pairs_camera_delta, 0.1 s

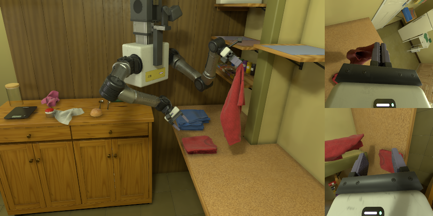R 117 95 1390, 71 71 2, -71 70 8, 60. L 415 -243 1301, 59 69 -41, -52 -6 -85, 2. Base. Camera 891, 2 -92 -39

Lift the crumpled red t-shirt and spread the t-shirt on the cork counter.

R: position x=+2 y=-2 z=-2 rotation rx=+1.8 ry=+0.2 rz=+0.2 | L: position x=+0 y=+0 z=+0 rotation rx=+0.0 ry=+0.1 rz=+0.0 grip=-1
